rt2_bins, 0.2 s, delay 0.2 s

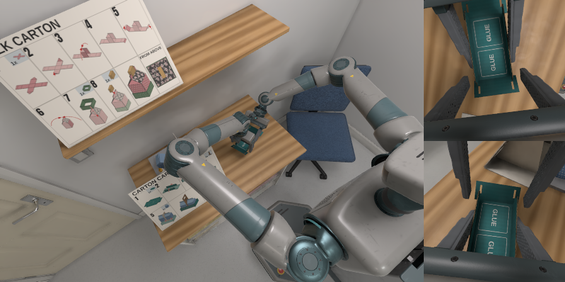R 580 6 77, -24 69 -68, 94 34 0, 73. L 566 43 107, 3 -9 -100, -94 -33 0, 102. Base. Camera 182 366 1100, 44 -18 -88, -56 -82 -11

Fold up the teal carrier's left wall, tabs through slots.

0 128 128 128 128 128 128 120 128 130 122 128 128 128 52 128 128 128
